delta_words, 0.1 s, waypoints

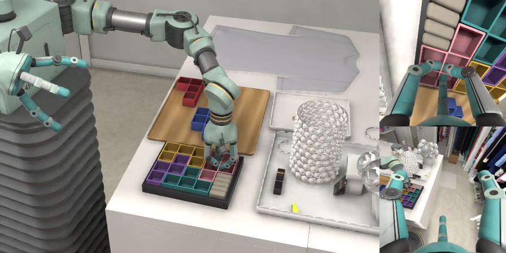R -252 619 947, 91 39 -13, -27 33 -90, 142, tips 0 -82 147, 71 41 147, -71 41 147. L 78 1024 1205, -1 100 -4, -86 -2 -52, 4, tips 0 6 145, 11 -4 145, -11 -6 145. Base. Camera 1059, 0 59 80, 100 1 0

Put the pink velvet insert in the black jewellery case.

R away 1 tipaway 0 L right 0 open 14t500510500i507495501m493496501 B500499500
